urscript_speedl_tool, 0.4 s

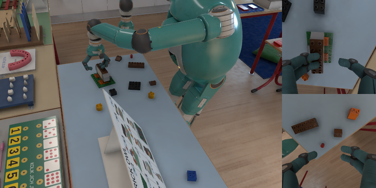R -68 704 1277, -1 100 0, -95 -1 30, 56, tips 0 -37 135, 12 36 136, -12 36 136. L -215 723 1035, -6 100 -2, -87 -6 -48, 42, tips 0 30 129, 12 -29 130, -12 -29 130. Base. Camera 804, 2 65 76, 100 -3 0

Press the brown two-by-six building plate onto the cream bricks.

speedl(in_tool([0.000, 0.000, 0.000, 0.00, 0.00, 0.00]), a=5) # right
rq_move(141) # right
set_thumb([0.000, 0.000, 0.000]) # right
set_index([0.000, 0.000, 0.000]) # right
set_middle([0.000, 0.000, 0.000]) # right
speedl(in_tool([-0.003, 0.003, -0.048, 0.00, 0.00, 0.00]), a=5) # left
rq_move(163) # left
set_thumb([0.000, 0.000, 0.000]) # left
set_index([0.000, 0.012, -0.009]) # left
set_middle([0.000, 0.013, -0.009]) # left
set_base([0.000, 0.000, 0.000])
